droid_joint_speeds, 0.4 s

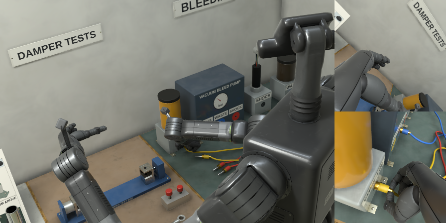R joints 41 13 -38 59 -4 -96 143, 575 -286 35, 43 -5 -90, -37 -92 -13, 0, tips 17 38 106, 19 55 108, 6 44 65, -10 42 57, -22 41 52. L joints 38 25 -9 95 68 -61 66, 589 141 387, 14 -97 -17, -96 -18 21, 96, tips 15 12 123, 21 -106 124, 4 -106 125, -13 -107 122, -28 -104 102. Torso joints 396. Base. Camera -305 806 1124, 55 -63 -54, -79 -61 -8

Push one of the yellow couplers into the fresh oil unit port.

[0.01, 0.00, 0.00, -0.01, 0.00, 0.00, -0.01, 0.84, -0.004, -0.053, 0.018, -0.008, 0.053, 0.017, 0.000, 0.000, 0.012, 0.000, -0.003, 0.010, 0.001, -0.002, 0.012, 0.01, -0.01, 0.00, -0.02, 0.00, 0.00, -0.01, 0.00, 0.000, 0.000, 0.000, 0.000, 0.000, 0.000, 0.000, 0.000, 0.000, 0.000, 0.000, 0.000, 0.000, 0.000, 0.000, 0.000, 0.000, 0.000, 0.000]
